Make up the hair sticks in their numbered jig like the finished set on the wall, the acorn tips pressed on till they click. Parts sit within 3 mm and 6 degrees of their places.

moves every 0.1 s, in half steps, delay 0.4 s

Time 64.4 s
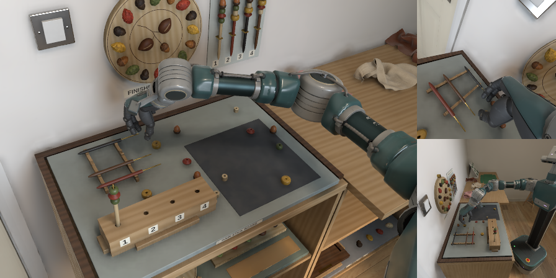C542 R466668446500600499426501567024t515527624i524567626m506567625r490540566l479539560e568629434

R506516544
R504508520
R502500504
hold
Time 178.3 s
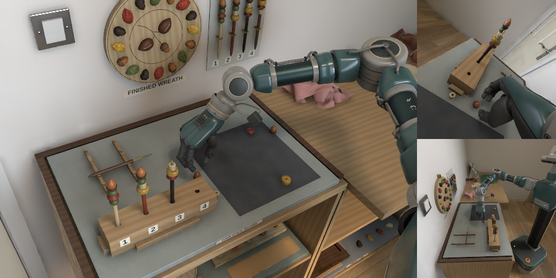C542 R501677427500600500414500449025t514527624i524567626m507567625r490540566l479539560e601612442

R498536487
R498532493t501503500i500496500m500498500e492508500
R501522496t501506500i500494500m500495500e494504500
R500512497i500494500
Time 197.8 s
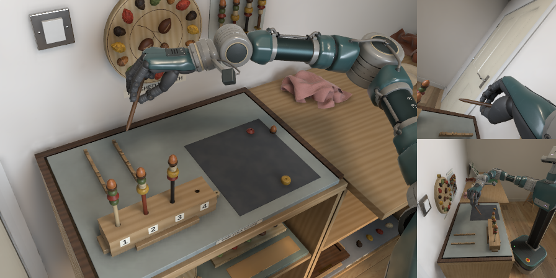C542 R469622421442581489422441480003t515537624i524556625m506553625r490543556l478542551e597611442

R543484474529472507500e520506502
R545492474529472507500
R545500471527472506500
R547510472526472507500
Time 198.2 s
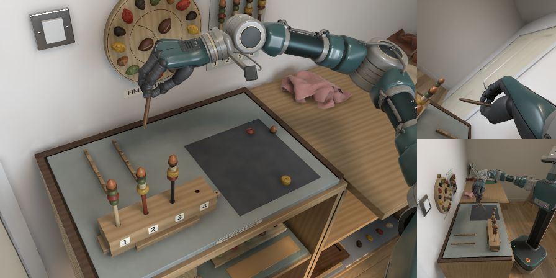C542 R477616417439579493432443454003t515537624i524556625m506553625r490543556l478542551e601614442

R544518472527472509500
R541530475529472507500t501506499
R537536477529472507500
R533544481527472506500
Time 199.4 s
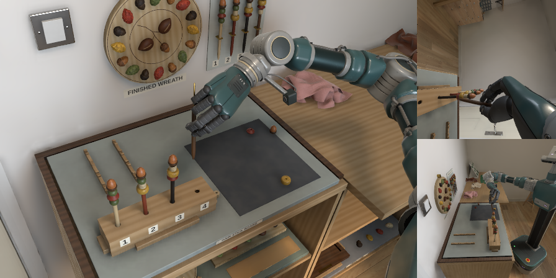C542 R499633406428569498483480403003t515537624i524556625m506554625r490543556l478542551e613623443

R503558494
R501532496
R501510499
hold
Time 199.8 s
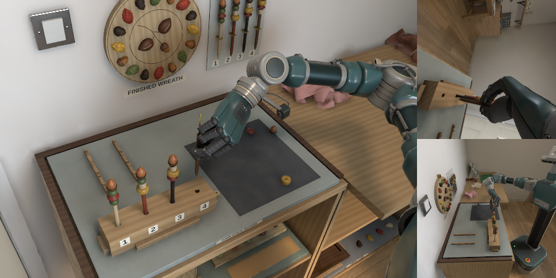C542 R501649405425566497500496400003t515537624i524556625m506554625r490543556l478542551e613628443

hold
R500506497499500499500e500498500
R500514497496500499500e500496500
R500520497e506502500
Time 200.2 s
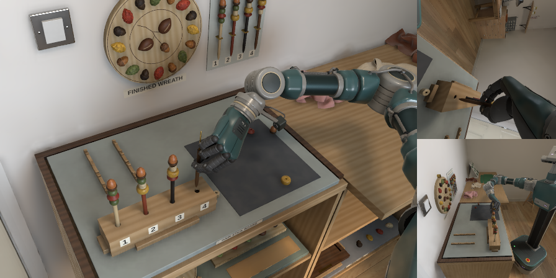C542 R501655405425566498501498400003t515537624i524556625m506554625r490543556l478542551e614630443

R501522499499500499500
R501524496
R501528496
R500518497
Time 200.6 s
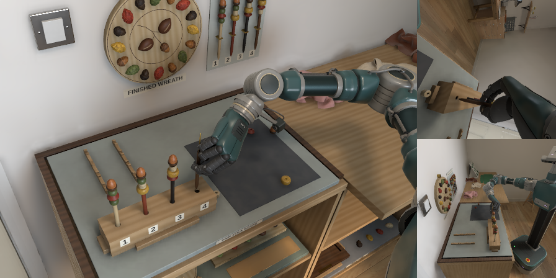C542 R501657405425566496501496400003t515537624i524556625m506554625r490543556l478542551e614629443

Rt500506498
hold
hold
R501514496
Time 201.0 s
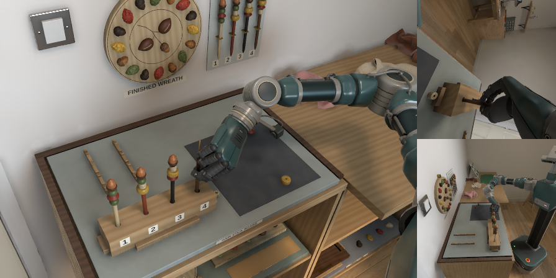C542 R501662405426567496501496400003t515537624i524556625m506554625r490543556l478542551e614631443

R501528496
R501534499
R501528499t500505499i499497499
R500516497t500502500i500499500m500499500
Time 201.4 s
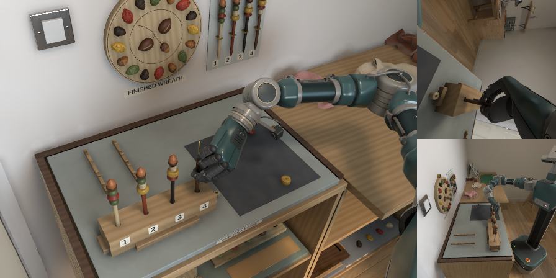C542 R501663405426567496501496400003t515537624i524556625m506554625r490543556l478542551e614631443

R500508497t500499500i500501500m500501500
Rt500499500i500501500m500502500
Rt500498500i500502500m500502500
Rt500497500i500502500m500503500
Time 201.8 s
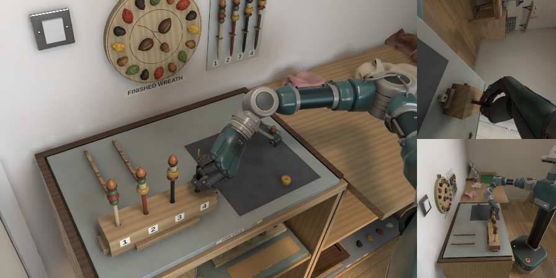C542 R501669405426567496501496400003t515537624i524556625m506554626r490543556l478542551e614633442

Rt500494500i500506500m500507500r500499501l500499501
Ri500506500m500508500r500500503
Rr500498506l501498504
Rr500499504l501497504
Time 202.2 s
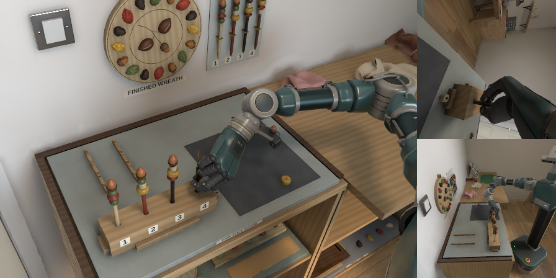C542 R501669405426567496501496400008t515535624i524558625m506556626r490543556l478542551e614634442

Rl501499505
R508494497r500498503l500500504
R530480497r500498503
R545464498499506499500r500499503
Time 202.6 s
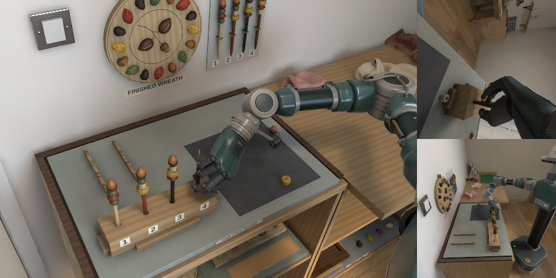C542 R501669405426567496501496400019t514530624i524564625m506564626r490541561l479540555e614634442

R544452499494516497500r500500502l501500501
R534448498490526496500
R525448499486530495500r500501501
R521452498484534497500
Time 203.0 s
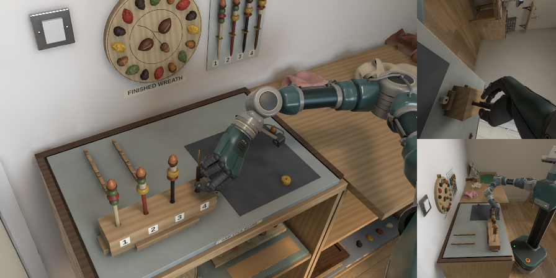C542 R506666405426567497500495400020t515529624i524564625m506564626r490539564l478539559e619632442

R515458498484534497500
R513460498486534495500
R510462498484534494500
R510462498484536494500
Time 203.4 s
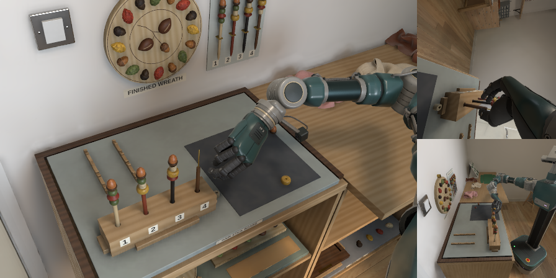C542 R512656406428569506480487403020t515529624i524564625m506564626r490540566l479539559e629628440

R510464498486536495500
R507464498486536495500
R506464497484536497500
R504464498483534495500
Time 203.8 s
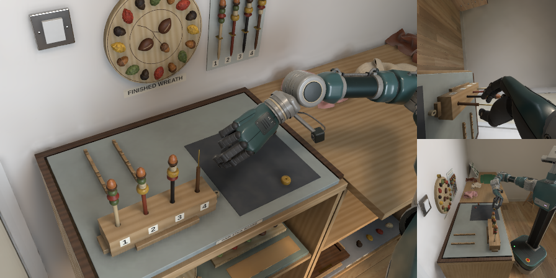C542 R514648406434573515456478413020t515529624i524564625m506564626r490540566l479539559e634626438

R504466498483534495500
R503466500486536495500
R501466501486536495500
R500466503486536495500
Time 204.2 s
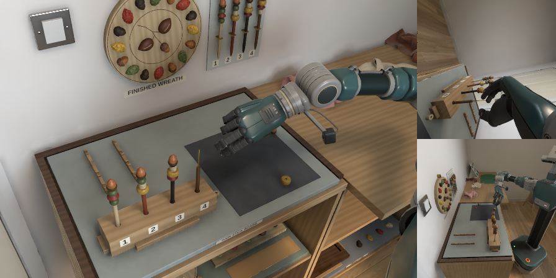C542 R516641407441577523436471429020t515529624i524564625m506564626r490540566l479539559e635624438

R497466503483536495500e482484505
R496472504484536497500
R493486507484536497500
R490506508486534495500
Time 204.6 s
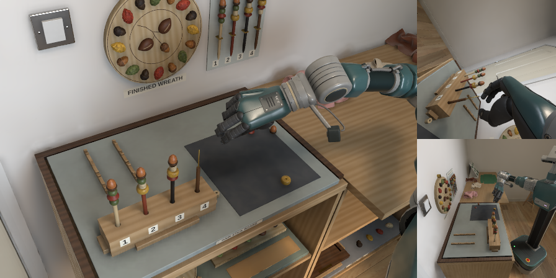C542 R517635408450582528419468450020t515529624i524564625m506564626r490540566l479539559e632623439

R489518506486534495500
R492526503486534495500
R493530499486536495500
R496532499486536495500
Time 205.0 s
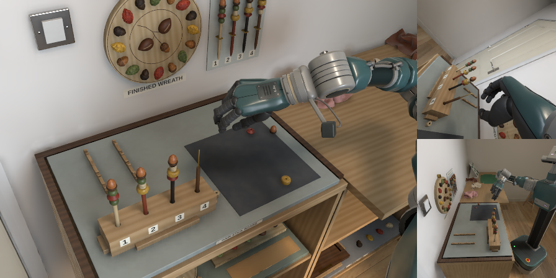C542 R516632410460587530409466476020t515529624i524564625m506564626r490540566l479539559e626620440

R496532499486536495500
R496532499484534494500
R496532499484534494500
R496532499486534495500
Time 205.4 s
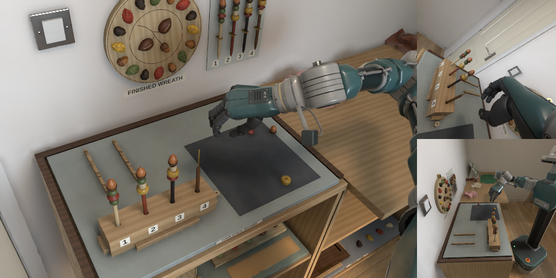C542 R514638411470591529405468502020t515529624i524564625m506564626r490540566l479539559e619620442

R497534500486536495500
R497536500486536495500
R497536500486536495500e466500502
R497538500486534495500
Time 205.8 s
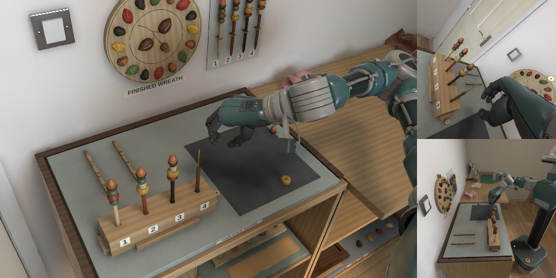C542 R514645411480595524408474529020t515529624i524564625m506564626r490540566l479539559e611621443

R497538500486534495500
R497544500486534495500
R499548499486534495500
R499550499487532494500
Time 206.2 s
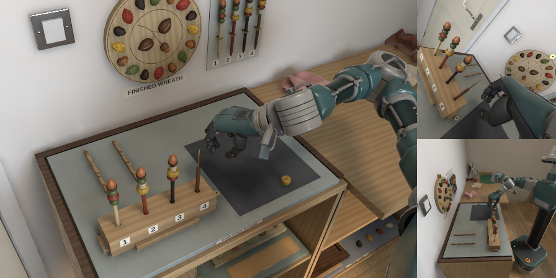C542 R513653412489598518417481553020t515529624i524564625m506564626r490540566l479539559e603621443

R500552497490522496500
R500544497496512499500
R501526499
R501506499500502500500
